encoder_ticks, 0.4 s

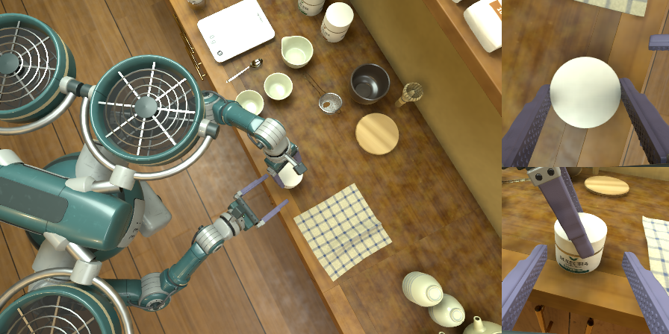R joints 55 -4 -56 82 -146 44 12, 446 200 930, 52 78 -34, 83 -56 0, 80. L joints 71 41 -37 78 -116 100 -2, 477 261 921, 37 -16 -91, -40 -92 -1, 70. Torso joints 440. Camera 414 92 1835, -6 17 -98, 95 31 0
2673,2003,1406,2981,383,2554,2184,80,2854,2519,1622,2933,730,3181,2024,70,440

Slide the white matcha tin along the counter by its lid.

2672,2003,1406,2981,383,2554,2184,80,2846,2508,1617,2957,728,3181,2054,59,440
